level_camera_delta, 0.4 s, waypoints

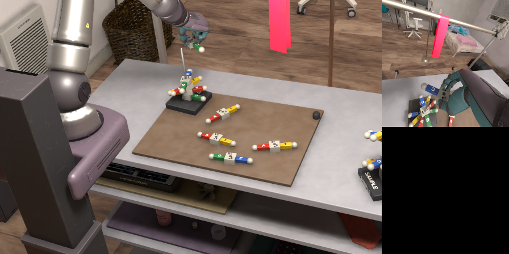R -103 915 1656, -16 95 26, 87 0 50, 26, tips 15 26 124, 24 67 125, 6 67 125, -10 42 56, -22 41 51. Base. Camera 1176, -7 60 79, 99 12 0

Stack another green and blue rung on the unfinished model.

R462503513500512500485t501518495i499491498m500491497r500500500l500500500 B500500500
